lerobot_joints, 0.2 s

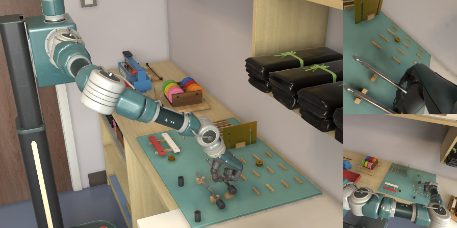R joints 71 85 -101 83 94 -32 -3, 454 -520 37, -17 0 -99, 99 1 -17, 0, tips 18 35 106, 19 55 108, 6 44 65, -10 41 58, -21 41 52. Torso joints 711. Base. Camera -56 -1569 833, 28 86 -43, 94 -33 -4
{"j1.pos": 70.7, "j2.pos": 84.8, "j3.pos": -101.1, "j4.pos": 83.3, "j5.pos": 93.5, "j6.pos": -32.2, "j7.pos": -3.4, "grip.pos": 0, "thumb_x.pos": 17.5, "thumb_y.pos": 34.6, "thumb_z.pos": 106.0, "index_x.pos": 18.7, "index_y.pos": 55.2, "index_z.pos": 107.8, "middle_x.pos": 6.3, "middle_y.pos": 43.6, "middle_z.pos": 64.7, "ring_x.pos": -9.9, "ring_y.pos": 40.7, "ring_z.pos": 57.9, "little_x.pos": -21.5, "little_y.pos": 41.3, "little_z.pos": 52.3, "t1.pos": 710.7, "forward.pos": 0.0, "left.pos": 0.0, "turn_left.pos": 0.0}

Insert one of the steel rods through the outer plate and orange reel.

{"j1.pos": 71.0, "j2.pos": 84.7, "j3.pos": -100.4, "j4.pos": 92.5, "j5.pos": 78.7, "j6.pos": -34.0, "j7.pos": 14.4, "grip.pos": 0, "thumb_x.pos": 17.9, "thumb_y.pos": 36.9, "thumb_z.pos": 104.7, "index_x.pos": 19.7, "index_y.pos": 52.1, "index_z.pos": 106.1, "middle_x.pos": 6.3, "middle_y.pos": 44.6, "middle_z.pos": 63.9, "ring_x.pos": -10.0, "ring_y.pos": 41.7, "ring_z.pos": 57.4, "little_x.pos": -20.8, "little_y.pos": 41.0, "little_z.pos": 52.7, "t1.pos": 710.7, "forward.pos": 0.0, "left.pos": 0.0, "turn_left.pos": 0.0}
